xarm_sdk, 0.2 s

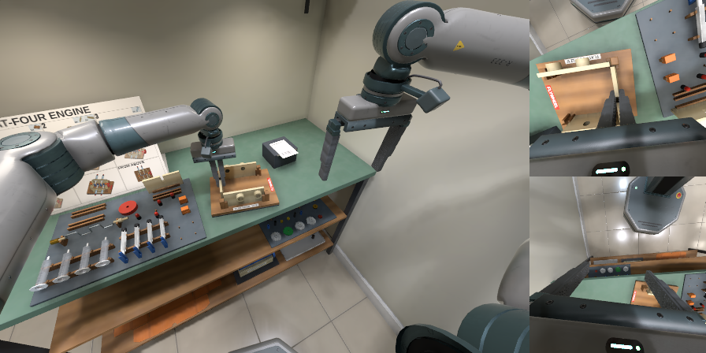R 431 -296 273, 0 0 -100, 0 100 0, 128. L 665 18 73, 1 0 -100, 1 100 0, 7. Base. Head -13 43. Camera 136 -20 578, 71 -17 -69, -23 -97 0
right.set_servo_cartesian([430.9, -296.1, 272.5, 179.9, -0.1, -180.0])
right.set_gripper_position(850)
left.set_servo_cartesian([664.9, 17.5, 73.4, -179.8, 0.4, 179.6])
left.set_gripper_position(49)
base.move(0.0, 0.0, 0.0)
head.move(-13.2, 43.0)

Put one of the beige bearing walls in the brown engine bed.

right.set_servo_cartesian([430.8, -296.4, 272.6, 179.9, -0.1, -180.0])
left.set_servo_cartesian([665.0, 16.8, 66.4, -179.8, 0.4, 179.6])
left.set_gripper_position(0)
